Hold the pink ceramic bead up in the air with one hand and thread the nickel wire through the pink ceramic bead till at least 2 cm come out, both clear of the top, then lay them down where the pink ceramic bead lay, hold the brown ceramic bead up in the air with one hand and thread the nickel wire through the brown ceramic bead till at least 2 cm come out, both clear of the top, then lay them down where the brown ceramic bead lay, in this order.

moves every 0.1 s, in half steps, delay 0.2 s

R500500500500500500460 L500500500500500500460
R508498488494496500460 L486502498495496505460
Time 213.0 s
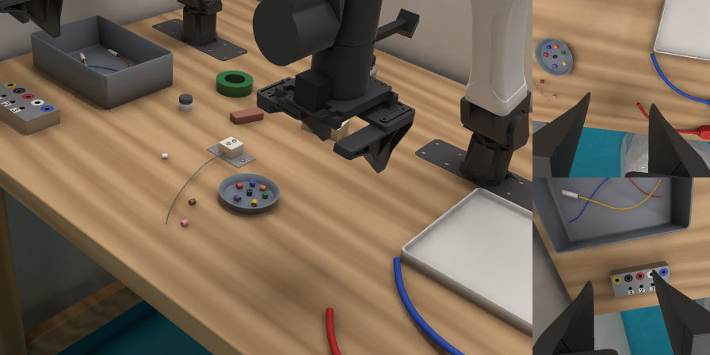C534 R427615505502600500573498432075 L534606416499600501574501432075

R517494469482490503460 L466502495485492510460
R536492446470482502463 L437510495476488518470
R559492421460474503500 L406522501470488525500
R580486400451466503500 L383538509468488526500
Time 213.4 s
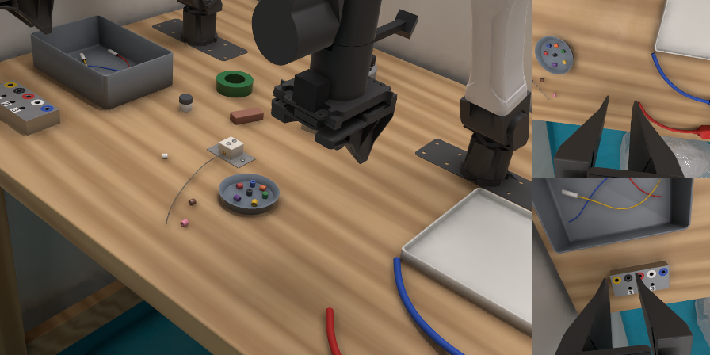C534 R428616504502600498574497433019 L532607416498600499575501433017

R592482386447462504500 L368556513466488526500
R595484381445460503500 L356566516465488528500
R594486379443460503500 L350572516463488529500
R593488381446464501500 L348574516463488529500
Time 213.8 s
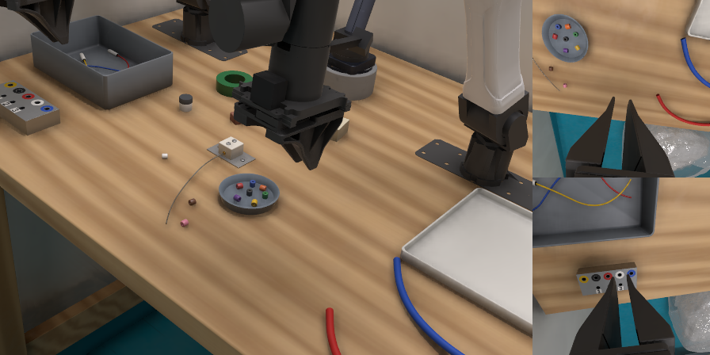C534 R440615492504598481584487447015 L517613420489599487575500434017

R593486381446470501500 L351576515465488528500
R597502382455476498500 L368576513468490524500
R599530384466482495500 L391574511474492520500
R597548384476488495500 L423568508
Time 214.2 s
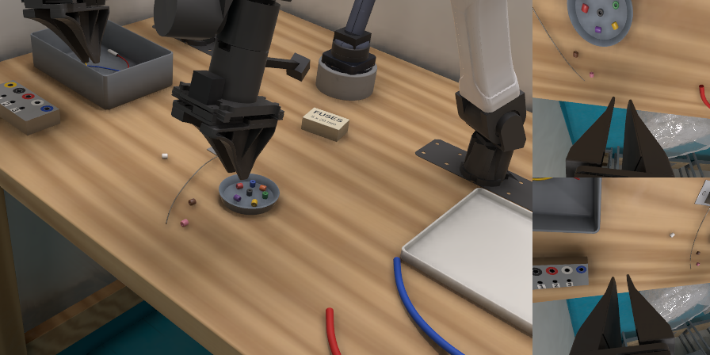C534 R454616478508593464591478465015 L497621425478594473576499435017

R592556378484494500500 L454560502
R579564389489498501500 L476550495
R563560408495502503500
R536534429 L494520492496496501500
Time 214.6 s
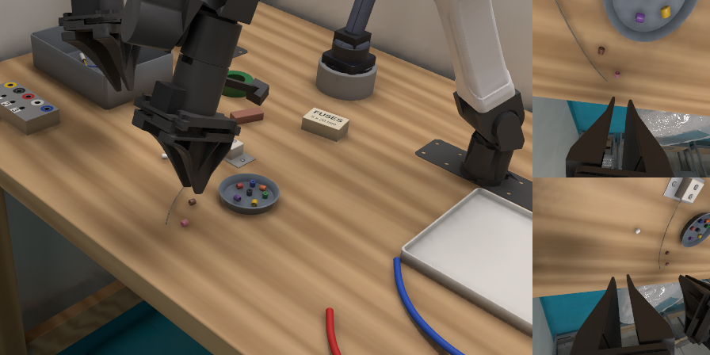C534 R469622464513589457593474475015 L488628427473590467577499436017

L494502492497498503500
R498492464491506504500 L496496493
R492490483493504502500 L497496495
R492492492496502501500 L497496497498500501500
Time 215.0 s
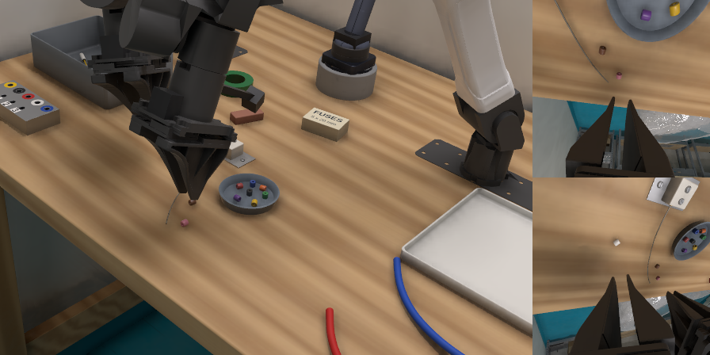C534 R475627458512589457594475475015 L488629426472590465577499436017

R493492494
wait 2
L492514500501498502500
L488532505505498504500
L486546504507496506500
L489560503507496506500
L493570502507496504500
L495574503507496504500
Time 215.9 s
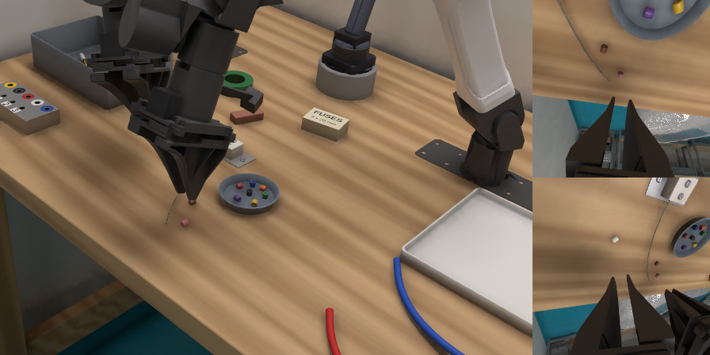C534 R474626458512589457594475475015 L487629426470589465577501437017

L496568501
L496562499505496504500
L496552499
L497542497504496501500
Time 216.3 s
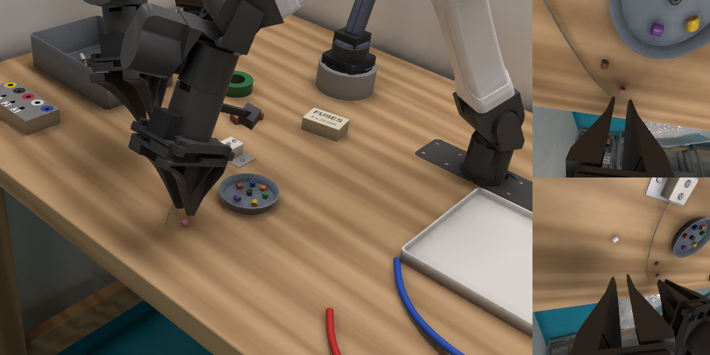C534 R474626458512589457594475475015 L487637427470589467578503437017

hold
L499526498
L499512498502498501500
L497500495500500500500
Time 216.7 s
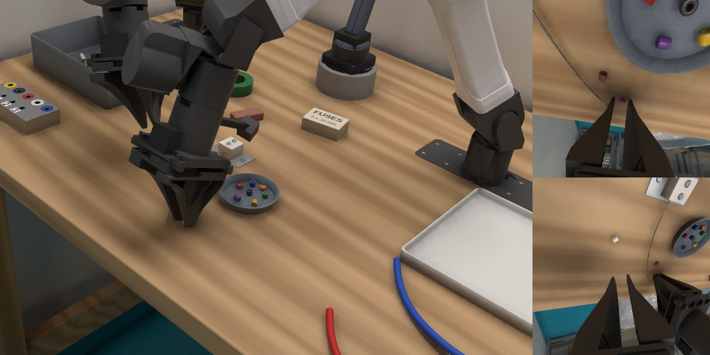C534 R474626458512589457594475475015 L486639426469589467578504437017

L497498495498500499500
hold
hold
L497498497498500499497
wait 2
L497498495498500499497
hold
L497498495498500499497
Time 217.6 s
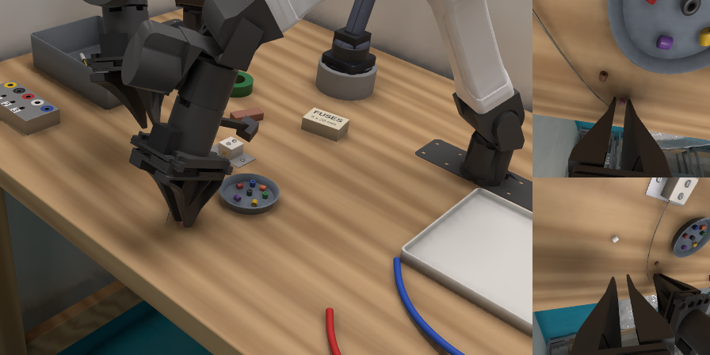C534 R474626458512589457594475475015 L486639426469589467578504437011

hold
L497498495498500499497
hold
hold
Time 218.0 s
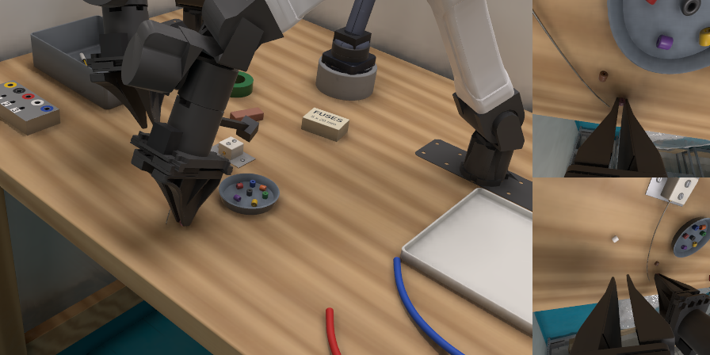C534 R474626458512589457594475475015 L486639426469589467578504437007

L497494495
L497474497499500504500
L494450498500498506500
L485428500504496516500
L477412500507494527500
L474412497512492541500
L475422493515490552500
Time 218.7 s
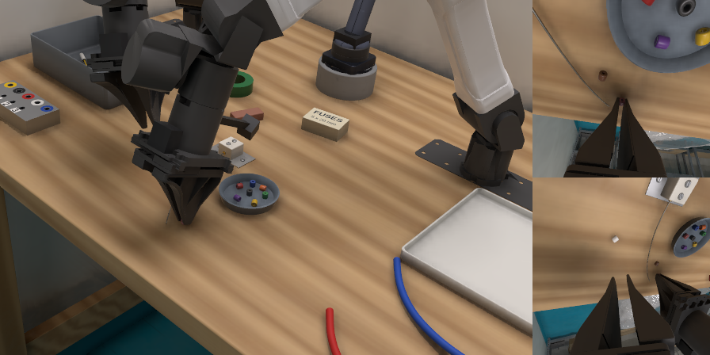C534 R474626458512589457594475475015 L486637427468589468578505438007

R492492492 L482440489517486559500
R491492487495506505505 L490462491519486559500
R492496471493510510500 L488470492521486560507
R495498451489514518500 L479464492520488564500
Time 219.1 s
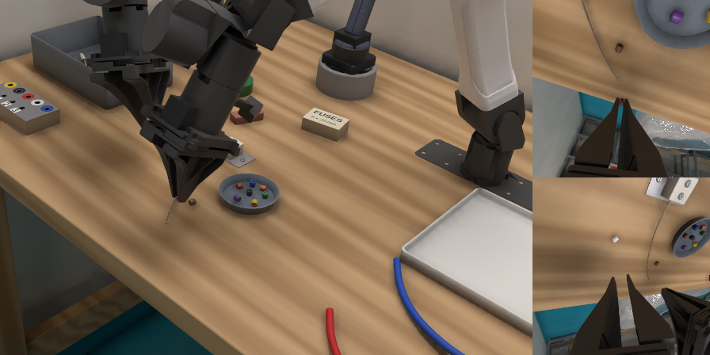C534 R474626458512589457594475475020 L486629425453583470578524443007

R505500429482516526500 L474452491519488567507
R523502409476516533500 L472440488518488571500
R541506391473516538500 L473434486517488573500
R551510385472514540500 L477434487517488573500
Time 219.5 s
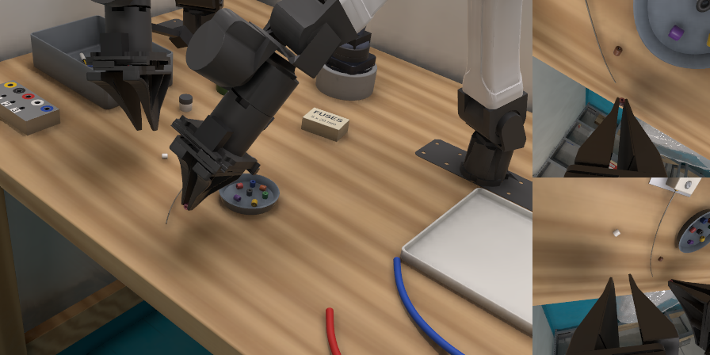C534 R475626454504588453594481472020 L488630424439574473575544451007

R548516393473514536500 L478434488518488571500
R538524409477514531500 L480438490516490569500
R518540443487512523500 L482456491519490566500
R501552473496512515500 L486474492521490560500
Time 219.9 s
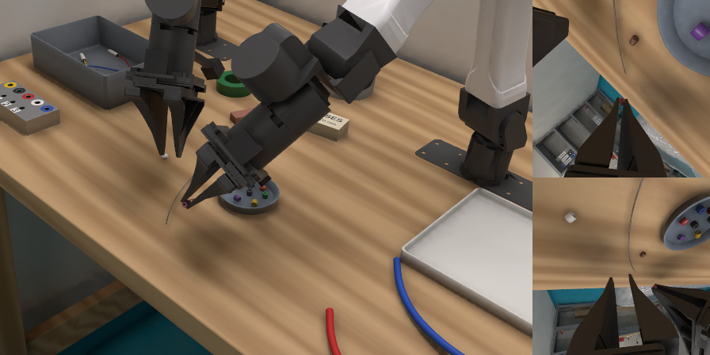C534 R485629442490583445596493473020 L488628422424559474564566460007

R491546487499510510500 L491482493520490555500
R488532492 L495490495520490549500
R491512493499504504500 L499500498516492540500
R493500494498502501500 L500500500512494530500
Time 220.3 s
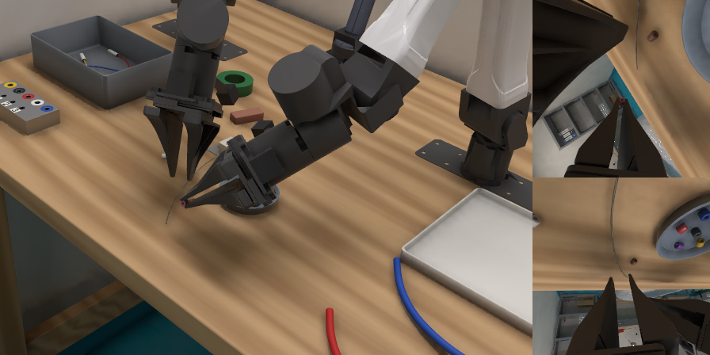C534 R486633439484581444595498470020 L488627421414543473550581470007

R495498496 L498492499
hold
L493478496501500513500
L493478494498500508500
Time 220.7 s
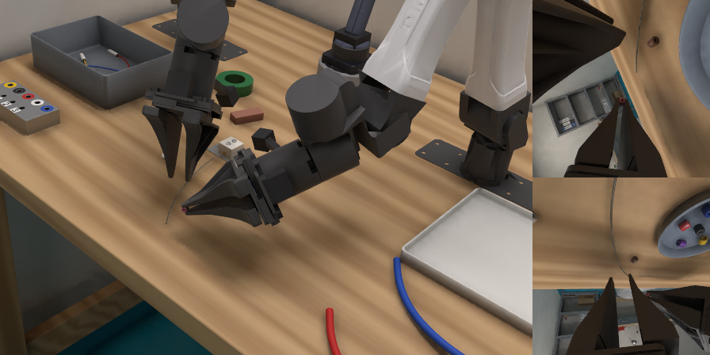C534 R486633439484581443595498470020 L488627421411535472542587474007

L495484495
L497486495499500504500
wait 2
R495516496500504500500
R493532496500506500500
R489544495
R487554494500508500500
R486564498
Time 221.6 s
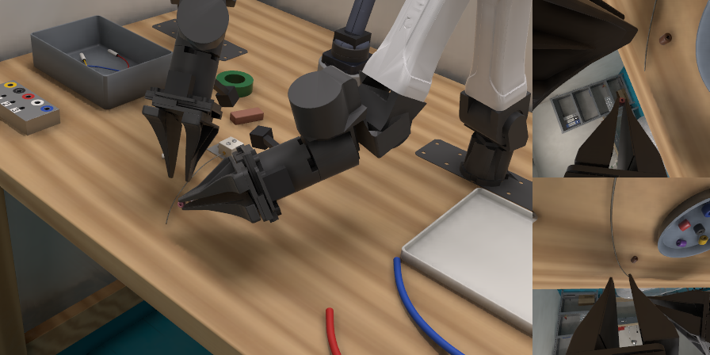C534 R486633438484580442595498470020 L488626421410533472540588474007

R484566504506508502500
R486558506
R486546504
hold
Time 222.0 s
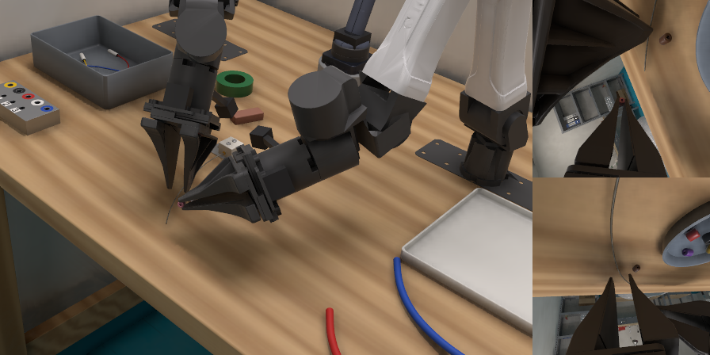C534 R486638438483581443595498469020 L488626421410533472540588474007

hold
R492516500500504500500
R496506501500500500500
R498504501
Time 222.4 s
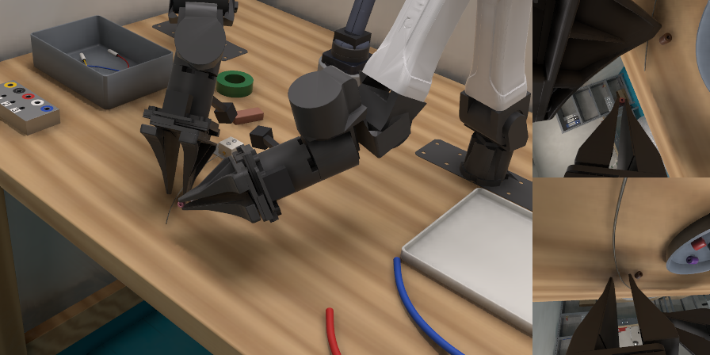C534 R486639438483580443595498469020 L488626421410533472540588474007

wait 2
R497512503499498502500
R495516503499496504500
R497514503
R497506503499500502500
R498502501500500500500
hold
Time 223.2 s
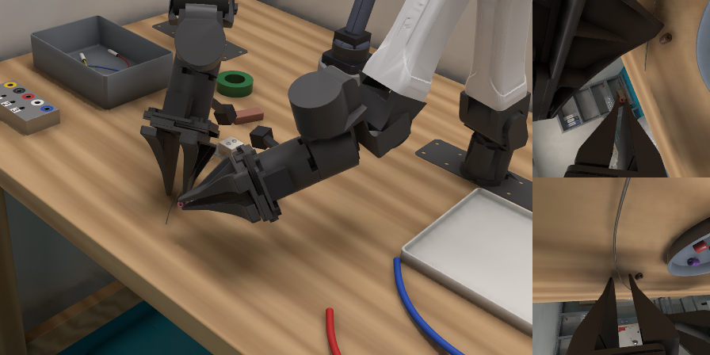C534 R486639438484580443595498470020 L488626421410533472540588474007

hold
R498502501500500500495 L497486497499500504505
hold
R498502501500500500495
hold
R498502501500500500497
hold
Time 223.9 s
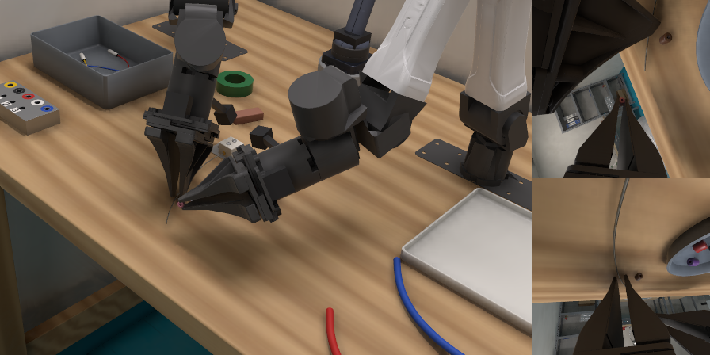C534 R486639438484580443595498470010 L488626421410533472540588474007

R498498499498502501497
R496482493487506501500 L495488495
R496462486475510501500
R495450488465512499500 L488488492498496506500
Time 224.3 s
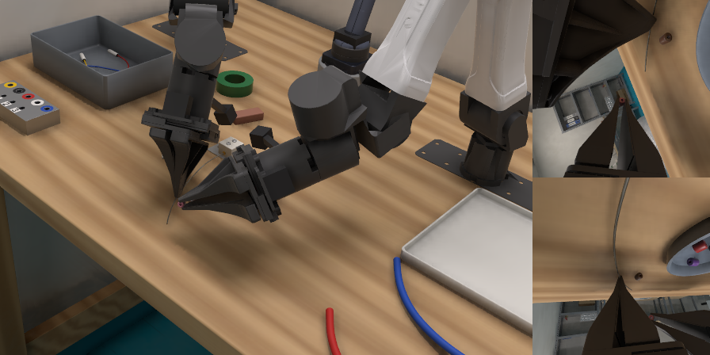C534 R486639438484580443595498470000 L488626421410533472540588474007

R494438490458514495500 L479488492
R495432495455512483500 L470488496500494506500
R499434498454510471500 L461486498500494508500
R500444500457506459500 L453486504
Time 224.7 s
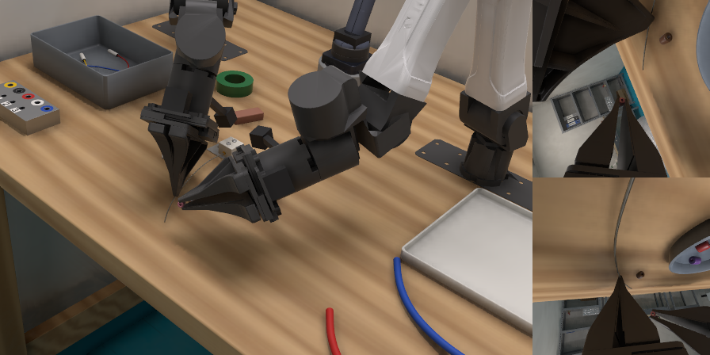C534 R485637439482575436594494467000 L487626421410533472540588474007

R498456501460504451500 L450488509
R498462499461500448500 L449490511
R502462499461498446500 L449490511498496508500
R504458499461498446500 L451492511
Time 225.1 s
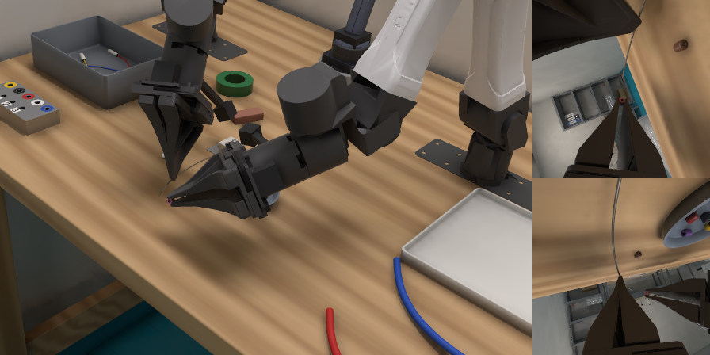C534 R483633440488566426591476465000 L483625423410532471539588474007

R506454500461498448500 L456494510500498506500
R503456505462498450500 L460494508500498506500
R502466509467498455500 L466490503
R503490511477498463500
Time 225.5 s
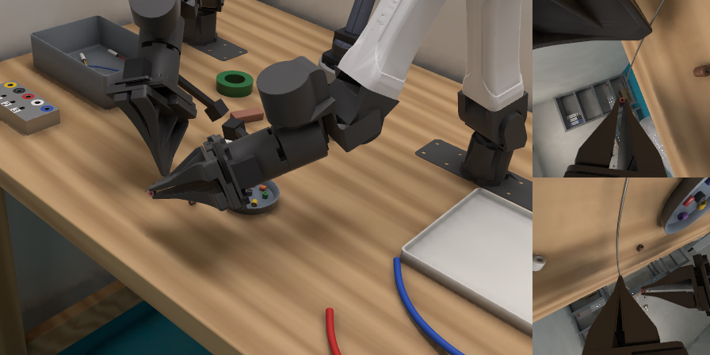C534 R481632442500558418582454467000 L477625425409531471538589474007

R505512512486498469500 L482492497
R510514509492496477500 L492498500499500502500
R513512506 L499504502501502498500
R510506501498496491500 L501504502
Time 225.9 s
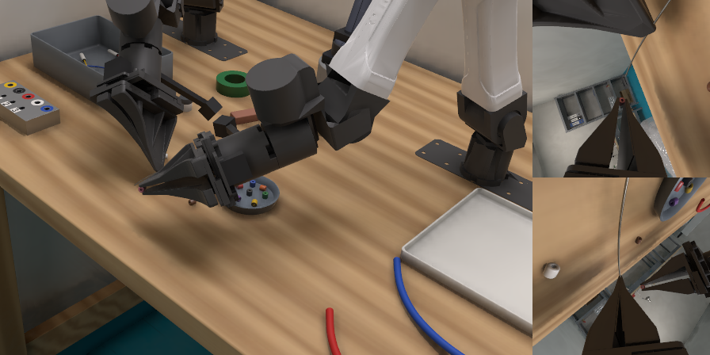C534 R479633444506550414574439471000 L475624426409530471537589474007

R507498498499496496500
R505498497499498498500
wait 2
L499510504500496500500
L497514503499492502500
L493518509499490504500
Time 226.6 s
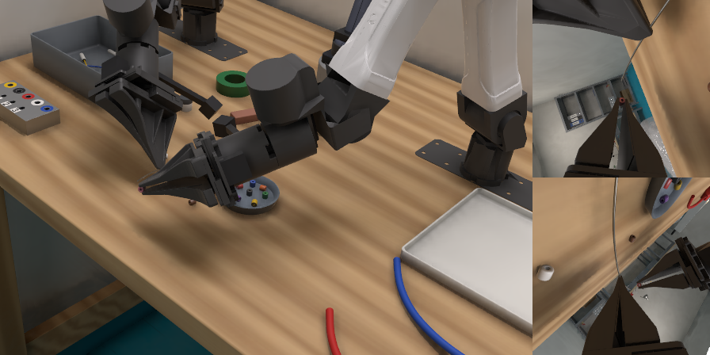C534 R480632443509547412573437473000 L475624426409530471537589474007

L489520516499490504500
L490524520499492502500
L493524517
L497518510499494502500
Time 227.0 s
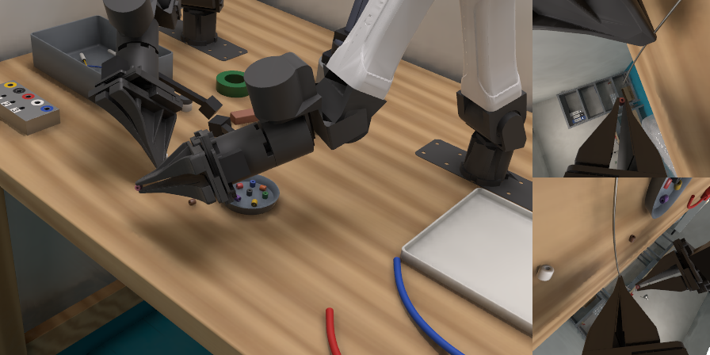C534 R480632443509547412573437473000 L474625428409528469537589473007

L501512502
L501504498499496502500
L499498498498500501500
L499496498
